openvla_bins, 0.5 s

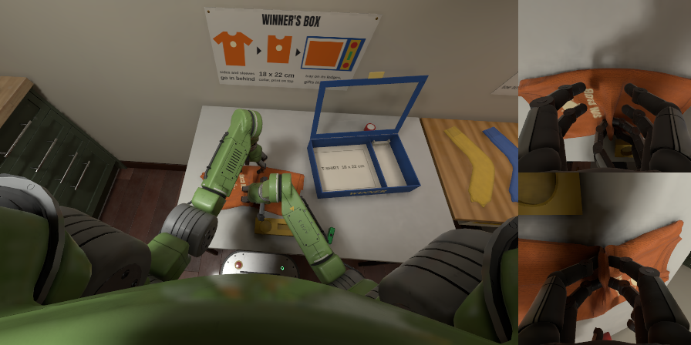R -31 91 809, -36 20 91, -93 -15 -33, 3, tips 19 -10 144, 18 10 145, -18 10 144, -18 -9 144. L -36 -23 813, 0 44 90, 100 7 -3, 55, tips 18 36 147, 18 -35 147, -18 -35 147, -18 36 147. Base. Camera 792, 0 -44 -90

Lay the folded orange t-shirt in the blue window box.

128 128 128 128 128 128 0 128 128 128 128 128 128 128 128 128 128 128 128 137 138 148 128 128 128 113 128 128 128 128 128 128 128 128 128 128 128 128 128 128 128
